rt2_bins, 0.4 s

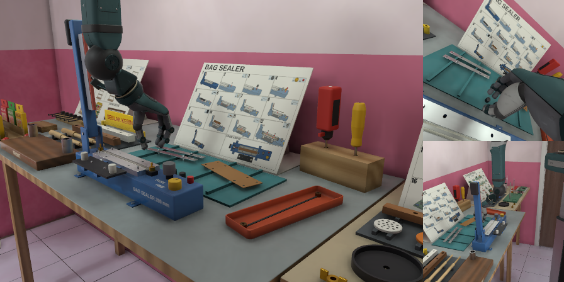R 386 -360 896, 10 4 -99, 53 -85 2, 25, tips 15 27 124, 23 67 125, 7 67 125. Base. Camera -499 -459 1138, 96 -5 -26, -6 -100 -1

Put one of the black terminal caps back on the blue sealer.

0 134 96 105 145 116 92 189 128 128 128 128 128 128 128 128 128 128 128 128
